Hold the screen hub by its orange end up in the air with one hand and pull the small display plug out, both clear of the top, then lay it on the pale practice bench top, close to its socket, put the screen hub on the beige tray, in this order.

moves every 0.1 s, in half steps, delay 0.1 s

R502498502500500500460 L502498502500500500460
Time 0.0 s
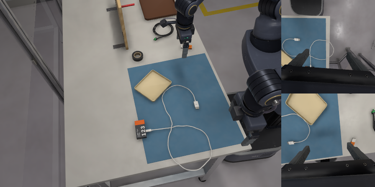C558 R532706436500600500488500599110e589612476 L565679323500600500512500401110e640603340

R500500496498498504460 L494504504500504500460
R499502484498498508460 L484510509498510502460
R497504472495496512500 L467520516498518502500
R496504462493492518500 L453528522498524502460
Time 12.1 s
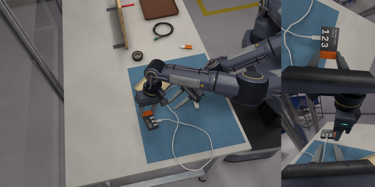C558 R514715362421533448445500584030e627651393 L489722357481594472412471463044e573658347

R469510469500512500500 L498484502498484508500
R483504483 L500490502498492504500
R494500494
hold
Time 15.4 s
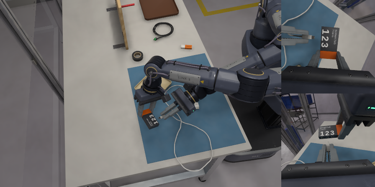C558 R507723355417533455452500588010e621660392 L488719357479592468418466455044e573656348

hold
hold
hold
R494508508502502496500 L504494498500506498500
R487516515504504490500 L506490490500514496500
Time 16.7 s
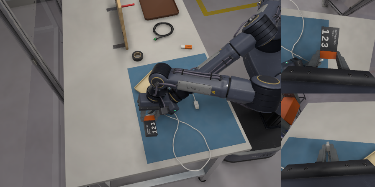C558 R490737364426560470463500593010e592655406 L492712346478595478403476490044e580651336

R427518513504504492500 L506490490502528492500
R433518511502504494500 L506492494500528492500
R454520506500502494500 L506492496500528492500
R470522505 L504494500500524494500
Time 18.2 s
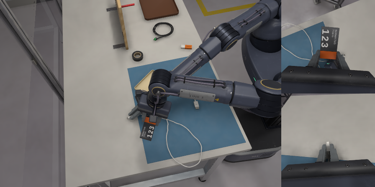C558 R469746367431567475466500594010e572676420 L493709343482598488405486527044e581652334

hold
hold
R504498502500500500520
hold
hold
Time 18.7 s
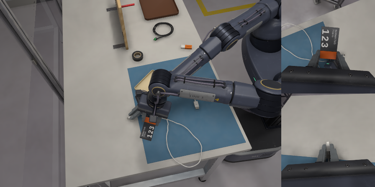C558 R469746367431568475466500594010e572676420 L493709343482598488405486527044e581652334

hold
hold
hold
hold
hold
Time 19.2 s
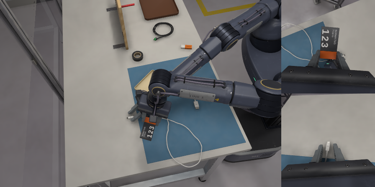C558 R469746367431568475466500594030e572676420 L493709343482598488405486527044e581652334

R510480506
R522462511
R533446520
R541442532500502498500
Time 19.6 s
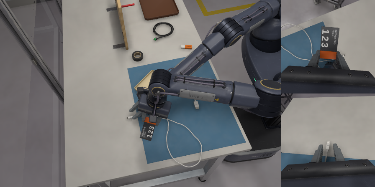C558 R473739369430567475466500594030e575663419 L493709343482598488405486527044e581652334

R541450556502504494500
R540464580502504490500 L502498504
R540474594503506488500 L503502518498504500500
R540478598503506488500 L506508538498506500500
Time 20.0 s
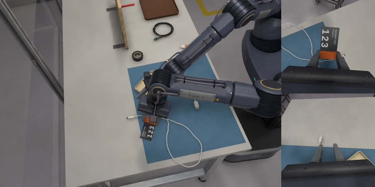C558 R481731382433571477469501595030e578647422 L493709343482598488405486527044e581652334

R540480598502506490500 L509514558498510498500
R537482600503508488500 L510520577498512496500
R537482604503508488500 L510526589498514496500e479514531
R537482600505506488500 L510524591496516496500e478516535
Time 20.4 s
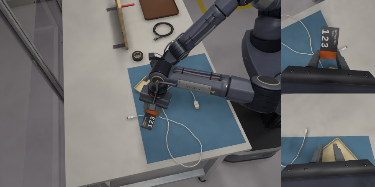C558 R490726406439577482474502597030e581629437 L495714359484598488407489536044e578652339

R539480602505506488500 L512526597496516496500e478516541
R537482600503506488500 L512526595498516496500
R537480602503506488500 L514528595498516496500
R539480600503506488500 L512526595498516496500
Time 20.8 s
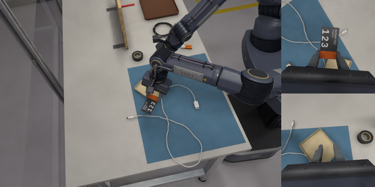C558 R498723425444582486478501598030e583620449 L497720377485598487412493546044e575654345

R540480596503508488500 L512526593498516496500
R538480598505508488500 L512528593496516496500
R538480598504506490500 L510526591496516498500e481528565
R539480600502506490500 L512528593498516496500e483534567
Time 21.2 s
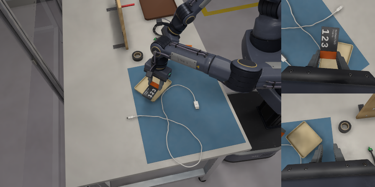C558 R507718449451587491484501599030e590611469 L500727401487598487419497558044e570659362

R538482592503506488500 L512534587498514496500
R534482584502506490500 L509542574498512498500
R525486559502504492500 L506548544498508500500
R518490541 L505550522500504500500
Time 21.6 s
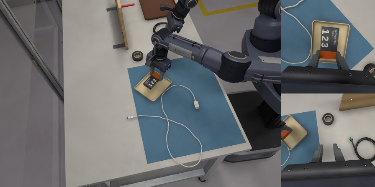C558 R514715467457590494487500599030e596608481 L501736416488598486424500565044e568666374

R507494518 L502544504
R504498502 L502534500
R502498498 L502524498
L502514498
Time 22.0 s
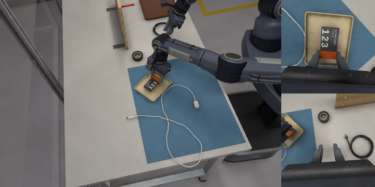C558 R515714469458590494487500599030e597608483 L502744417489598486425500566044e567670376

R502498500500502500500
L502500498
hold
hold
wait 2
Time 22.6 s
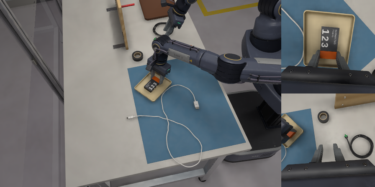C558 R515714470458591495488500599030e597608483 L501746417488598486425500566044e567671376

R500498494
hold
hold
hold
L502500498500500500514
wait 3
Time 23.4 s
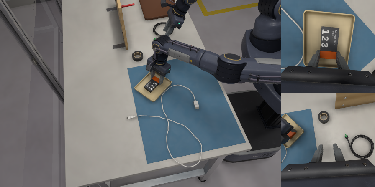C558 R515714469458591495488500599030e597608483 L501746417489598487425500566044e567671376

hold
hold
L502490500
L502474500
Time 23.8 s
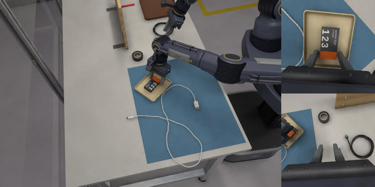C558 R515714469458591495488500599030e597608483 L501746417489598486424500566058e567671376

L504456498
L506440498e504474492
L514428497e507466484
L526422491e509452474
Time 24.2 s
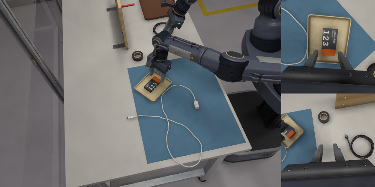C558 R515714469458591495488500599030e597608483 L502737417488598486425500566058e567666374

R502498498 L535424490e511450468
L535430488
L531444489
L522462493
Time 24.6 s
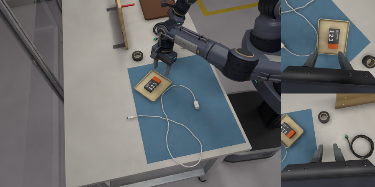C558 R515714469458591495488500599030e597608482 L508721415488598486425500566058e570655368

L514478495
hold
L504496498
hold
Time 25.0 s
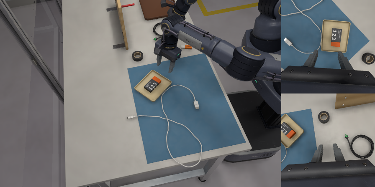C558 R515714469458591495488500599030e597608482 L511716414488598486425500566058e572651365

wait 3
L500500498
hold
hold
L502498498
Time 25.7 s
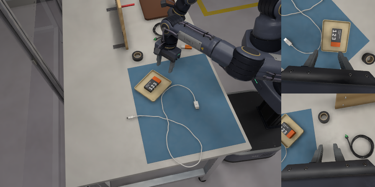C558 R515714469458591495488500599030e597608482 L511716414489598486425500566058e572651365

hold
hold
hold
hold
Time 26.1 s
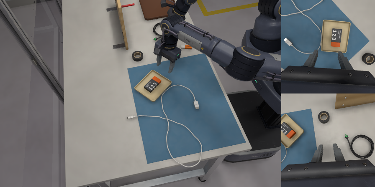C558 R515714469458591495488500599030e597608482 L511716414488598486425500566058e572651365

hold
hold
hold
hold
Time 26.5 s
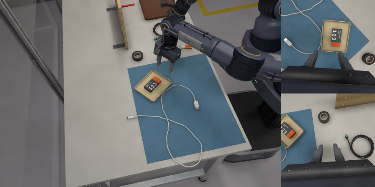C558 R515714469458591495488500599030e597608482 L511716414488598486425500566058e572651365

done
